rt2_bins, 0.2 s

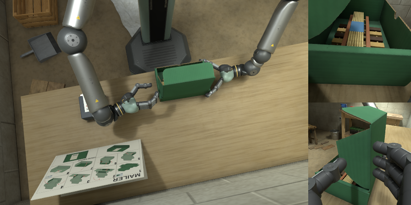R 538 -153 1040, -34 94 -6, 93 34 16, 38, tips 0 -29 145, 23 28 146, 0 27 146, -23 27 146. L 485 121 901, -6 -96 -27, -100 6 1, 126, tips 0 90 135, 23 -100 131, 0 -89 136, -23 -88 138. Base. Camera 780 -193 2009, -19 4 -98, 19 98 0

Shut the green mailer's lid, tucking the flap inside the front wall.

0 131 129 128 128 127 131 178 128 128 128 128 128 128 128 128 128 128 128 128 128 129 128 128 128 131 0 128 128 128 128 128 128 128 128 128 128 128 128 128 128 128
